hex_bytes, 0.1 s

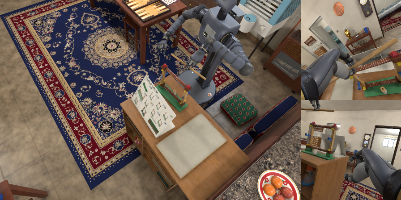R 180 1417 1364, -4 58 -82, -53 -71 -47, 31, tips 15 15 124, 15 79 126, 6 44 74, -10 40 66, -21 39 60. L 324 1083 918, -31 93 -21, 58 37 72, 8, tips 15 -33 124, 23 -56 125, 6 -56 125, -10 -43 56, -22 -42 51. Base. Camera 1499, 4 87 50, 100 -4 0

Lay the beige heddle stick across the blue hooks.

800800800800800800ACB80080080080080080080080080080080080080080080087C8A48E286A7DF82FFFF800800800800800800800800800800800800800800800800800800
